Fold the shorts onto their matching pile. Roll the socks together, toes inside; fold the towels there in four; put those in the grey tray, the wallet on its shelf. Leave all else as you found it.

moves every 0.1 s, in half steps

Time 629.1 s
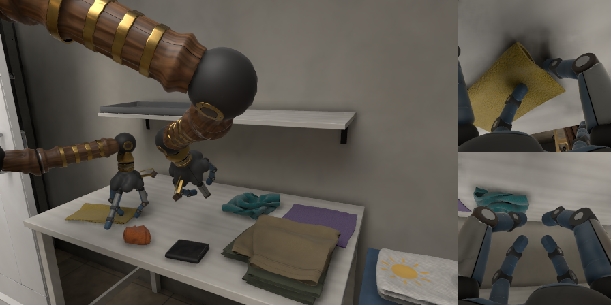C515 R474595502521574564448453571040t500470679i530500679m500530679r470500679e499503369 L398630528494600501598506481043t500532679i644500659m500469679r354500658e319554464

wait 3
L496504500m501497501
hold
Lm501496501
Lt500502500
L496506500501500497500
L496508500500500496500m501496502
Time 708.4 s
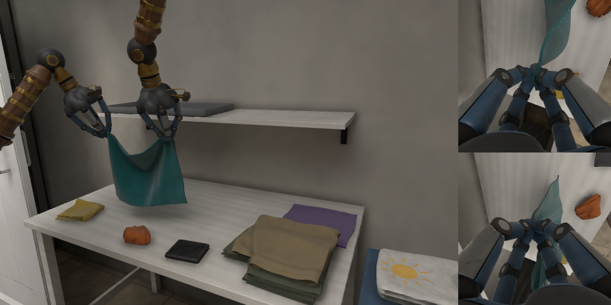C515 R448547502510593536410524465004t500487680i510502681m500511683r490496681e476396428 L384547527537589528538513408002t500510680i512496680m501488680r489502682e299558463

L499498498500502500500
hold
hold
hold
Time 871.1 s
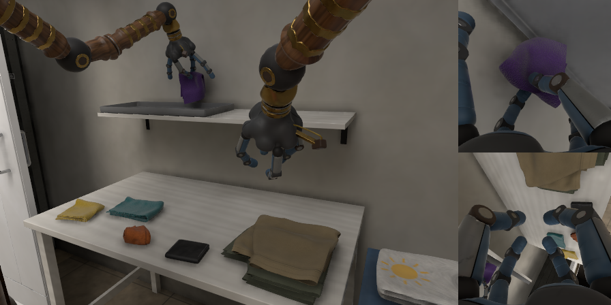C515 R524553433498579562401506489046t500467679i533500679m500533679r467500679e548440305 L457502609523587544459549423008t500500676i616500677m493473677r384500677e375481508

L496524497497500499500
L495522496
L493520490498502501500
L490516485
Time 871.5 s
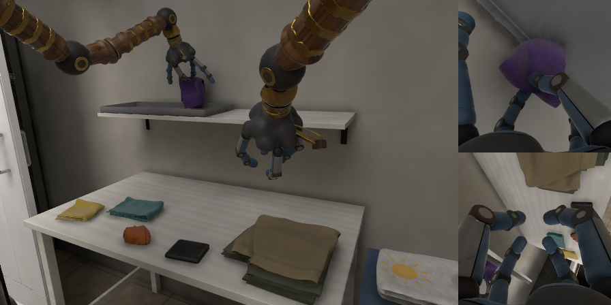C515 R524553433498579562401506489046t500467679i533500679m500533679r467500679e548440305 L457507608523588542458548423008t500500676i616500677m493473677r384500677e374483507

L485514481498500501500
L484512479496500502500
L487510480
L487512480498500501500
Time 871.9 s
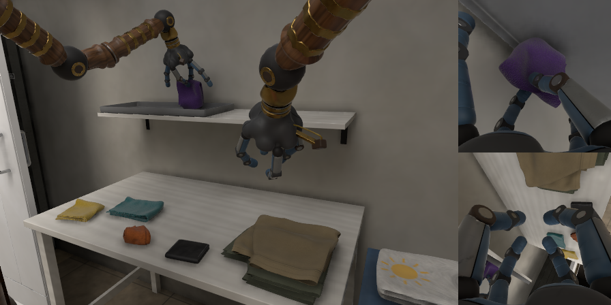C515 R524553433498579562401506489046t500467679i533500679m500533679r467500679e548440305 L455510603522589541458546422008t500500676i616500677m493473677r384500677e373487505

L487512480498500501500
L487512480496500502500
L485512481
L485512481496500502500
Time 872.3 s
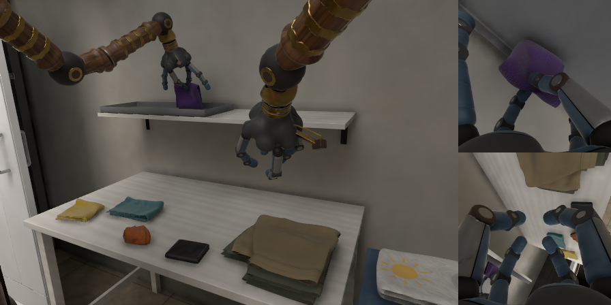C515 R524553433498579562401506489046t500467679i533500679m500533679r467500679e549440305 L452513599521589539458545421008t500500676i616500677m493473677r384500677e371491503

L487512480496500502500
L487514480496500502500e492506497
L485512481496500502500
L484510481496500502500
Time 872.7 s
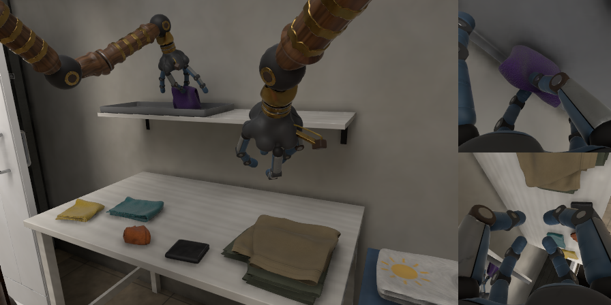C515 R524553433498579562401506489046t500467679i533500679m500533679r467500679e549440305 L450516595520591537457542420008t500500676i616500677m493473676r384500677e368494501

L487512480
L487512480496500502500
L486512478
L486510478496500502500
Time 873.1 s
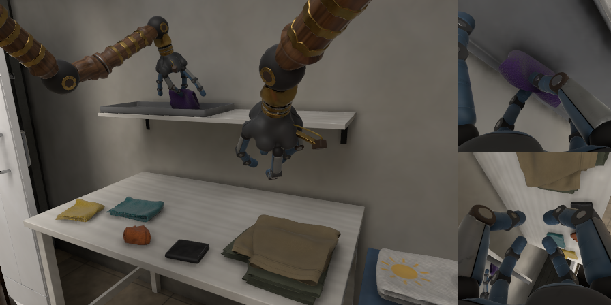C515 R524553433498579562401506489046t500467679i533500679m500533679r467500679e549440305 L448519590519592536457540419008t500500676i616500677m493473676r384500677e367498499

L487512480
L486508482496500502500
L487508484
L489506488
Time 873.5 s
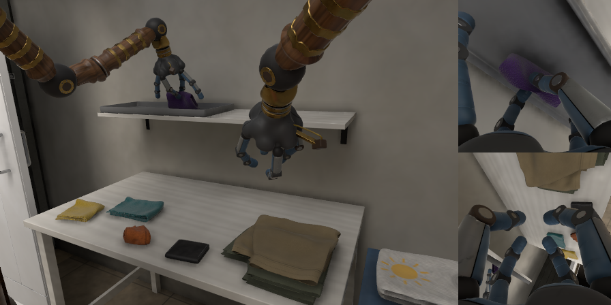C515 R524553433498579562401506489046t500467679i533500679m500533679r467500679e549440305 L446522587518592534457538418008t500500676i616500677m493474676r384500677e365500497

L493504490498500501500
hold
hold
hold
L496494502
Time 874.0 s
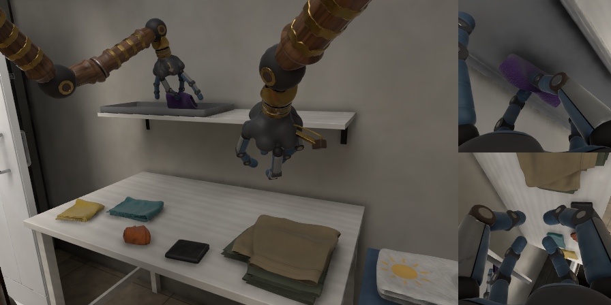C515 R524553433498579562401506489046t500467679i533500679m500533679r467500679e549440305 L445522586517593533457538418008t500500676i616500677m493474676r384500677e365501496

L497490504504500498500
L500488504506500495500
L501488506506500495500
L503486510509500495500
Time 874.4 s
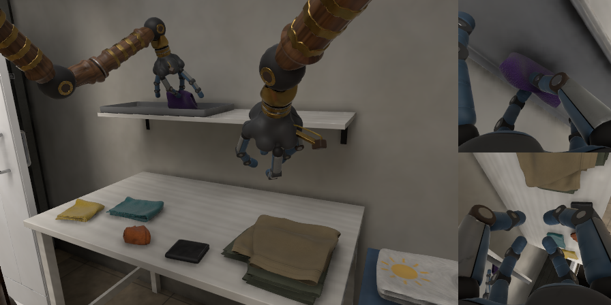C515 R524553433498579562401506489046t500467679i533500679m500533679r467500679e549440305 L446520587519591536458541419008t500500676i616500677m493474676r384500677e365501496

L504486512509502495500
L504490512509502495500
L505492513509500495500
L505494513507500496500
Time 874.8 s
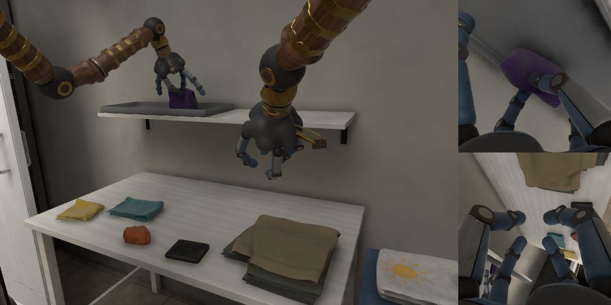C515 R524553433498579562401506489046t500467679i533500679m500533679r467500679e549440305 L448518591523588542459548423008t500500676i616500677m493473677r384500677e364502495

L505496513507500496500
L505496513507500496500
L505498513505500497500
L505500513
